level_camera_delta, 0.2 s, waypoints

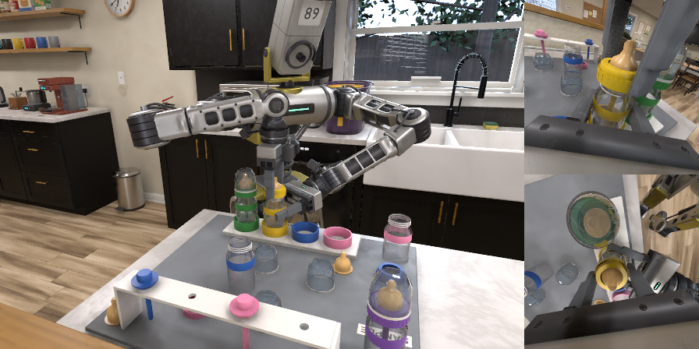R 25 312 787, 0 100 0, 37 0 93, 54. L 19 370 783, -81 17 -56, -57 0 82, 54. Base. Camera 450, -1 33 94, 100 2 0

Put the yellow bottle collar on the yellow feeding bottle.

R501505500500500500494 L500500500500500500494 B500500500
